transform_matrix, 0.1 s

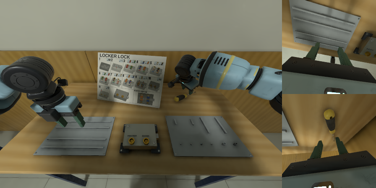R 662 -280 96, 30 -42 -86, 88 47 7, 43. L 411 262 126, 0 0 -100, 0 -100 0, 60. Base. Head 0 40. Camera 209 1 443, 77 0 -64, 0 -100 0
right matrix: -0.370 0.880 0.296 0.662 0.777 0.468 -0.421 -0.280 -0.509 0.074 -0.857 0.096; gripper: 0.043
left matrix: 1.000 0.001 -0.002 0.411 0.001 -1.000 -0.002 0.262 -0.002 0.002 -1.000 0.126; gripper: 0.060
base: 0.000 0.000 0.000
head: 0.001 0.699

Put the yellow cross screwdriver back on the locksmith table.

right matrix: -0.370 0.882 0.294 0.633 0.778 0.467 -0.422 -0.310 -0.509 0.072 -0.858 0.120
left matrix: 1.000 0.001 -0.002 0.411 0.001 -1.000 -0.001 0.261 -0.002 0.001 -1.000 0.126
